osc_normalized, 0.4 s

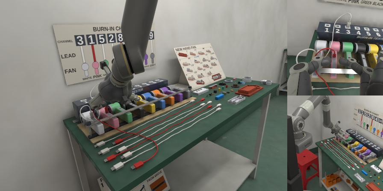R 745 -54 105, 65 -35 -67, -43 -90 5, 19, tips 0 -22 158, 30 125 157, 0 20 160, -30 125 157. Base. Camera 325 423 341, 45 -83 -33, -89 -45 -7

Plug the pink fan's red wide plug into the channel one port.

[-0.381, 0.197, 0.176, 0.285, 0.067, -0.071, 0.33, 0.000, -0.061, 0.013, 0.000, 0.000, 0.000, 0.000, 0.067, 0.012, 0.000, 0.000, 0.000, 0.000, 0.000, 0.000]
